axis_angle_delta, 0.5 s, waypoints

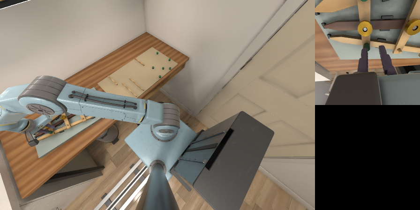R 522 479 952, 0 0 -100, 6 -100 0, 25. Base. Camera -17 140 1546, 30 -32 -90, -72 -69 0

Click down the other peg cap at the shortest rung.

position: 0.0 -0.2 -2.0; rotation: 0.05 0.37 -0.93 0.7
base: 0.0 0.0 0.0
